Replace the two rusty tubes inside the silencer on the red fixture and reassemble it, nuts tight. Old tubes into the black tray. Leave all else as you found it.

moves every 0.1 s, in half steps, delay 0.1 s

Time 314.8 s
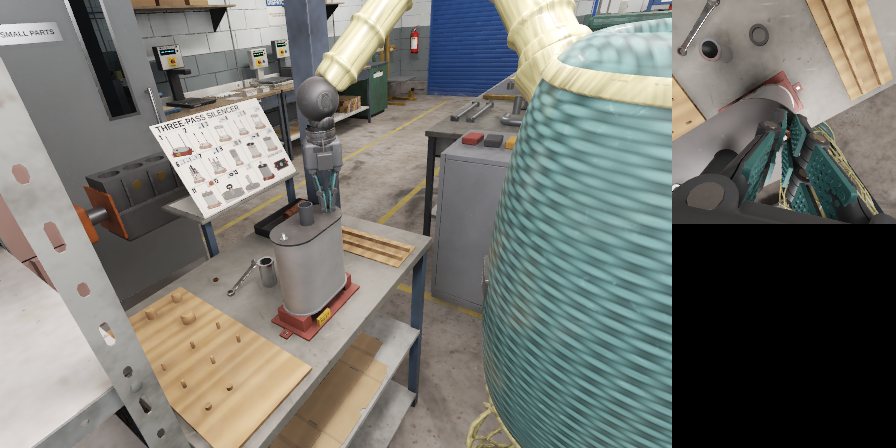C529 R487590440500600500600500491007e569450469

R498498499501602498500
R500498500501556498500e481472456
R498498499501516498500
hold
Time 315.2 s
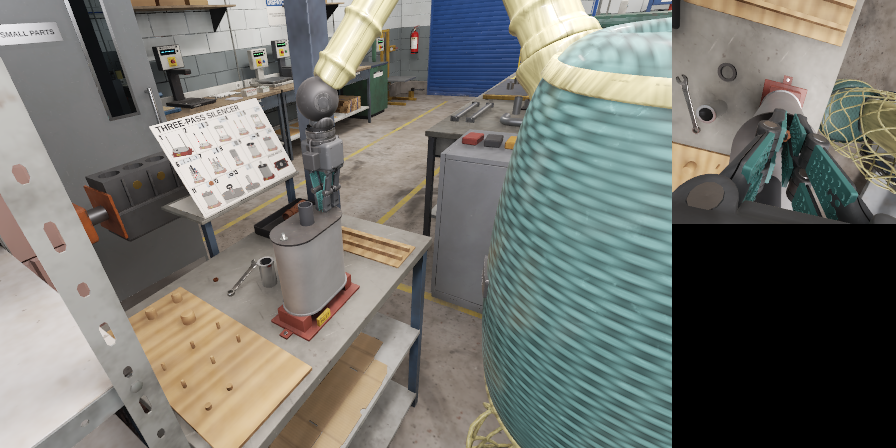C529 R487590440500600500578500438007e565443459

hold
R498498499500492500516
R498498499500480500500
R501500498500442500500e519528544
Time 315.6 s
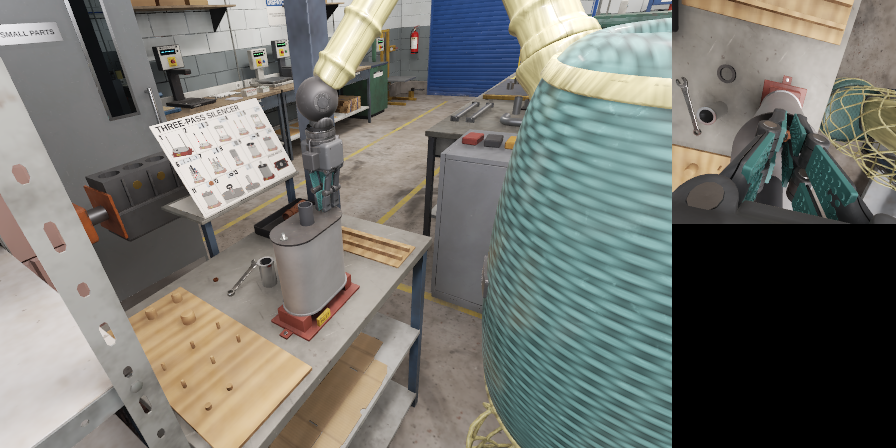C529 R487590440500600500579500438011e565444459

R501500498500404500500e530552573
R502500501500388500500e532562580
R499500502500386500500e529564575
R500500497500388500500
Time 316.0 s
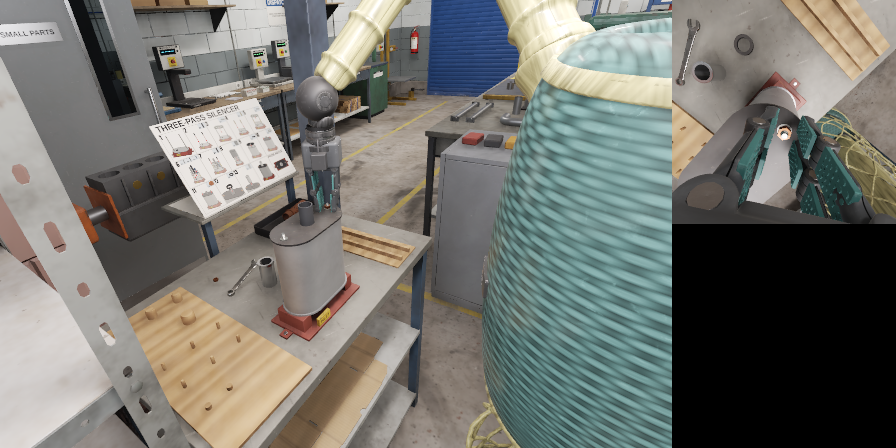C529 R487590440500600500600500508024e572457476

R498500496500390500500e521558556
R500498497500392500500e519560554
R500500500500392500500
R500502500500392500500e513548540
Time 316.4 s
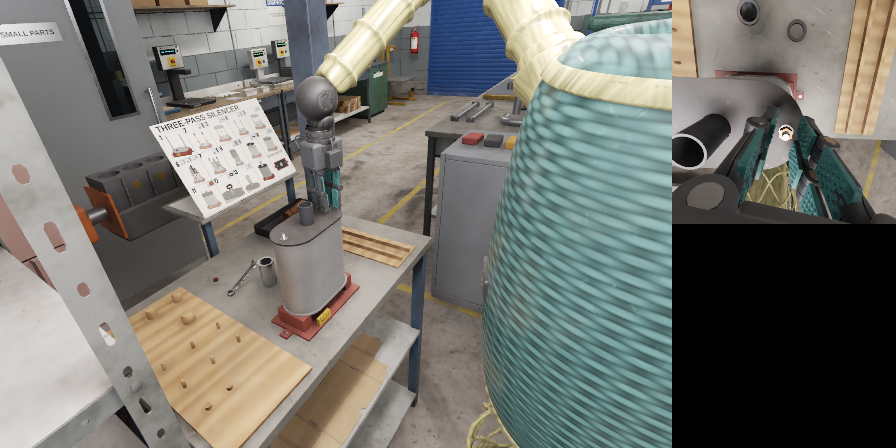C529 R487590439500600500569500573024e575466485

R500500497500394500500
R500500497500396500500e511544531
R501500498500396500500
R501500498500396500500e508540526
